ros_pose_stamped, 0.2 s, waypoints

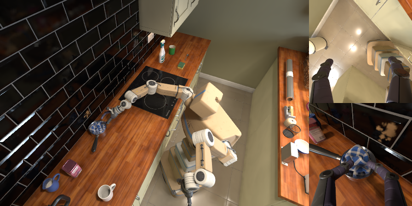R 725 -316 1047, 83 -4 -55, -5 -100 0, 30, tips 0 -24 146, 0 23 147. L 364 367 1087, 0 0 -100, 0 -100 0, 126, tips 0 75 146, 0 -74 147. Camera 625 515 2165, -24 -60 -77, -94 34 3
right_pose: {position: {x: 0.7248, y: -0.3159, z: 1.0473}, orientation: {x: 0.880, y: -0.022, z: 0.474, w: 0.011}}
right_gripper: {position: 0.0299}
right_thumb: {thumb_x: 0.0000, thumb_y: -0.0236, thumb_z: 0.1460}
right_index: {index_x: 0.0000, index_y: 0.0229, index_z: 0.1466}
left_pose: {position: {x: 0.3644, y: 0.3668, z: 1.0870}, orientation: {x: -1.000, y: 0.000, z: 0.000, w: 0.001}}
left_gripper: {position: 0.1261}
left_thumb: {thumb_x: 0.0000, thumb_y: 0.0746, thumb_z: 0.1460}
left_index: {index_x: 0.0000, index_y: -0.0741, index_z: 0.1465}

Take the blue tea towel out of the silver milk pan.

right_pose: {position: {x: 0.7443, y: -0.3173, z: 1.0294}, orientation: {x: 0.883, y: -0.022, z: 0.468, w: 0.012}}
right_gripper: {position: 0.0296}
right_thumb: {thumb_x: 0.0000, thumb_y: -0.0238, thumb_z: 0.1461}
right_index: {index_x: 0.0000, index_y: 0.0226, index_z: 0.1467}
left_pose: {position: {x: 0.3645, y: 0.3671, z: 1.0866}, orientation: {x: -1.000, y: 0.000, z: 0.000, w: 0.001}}
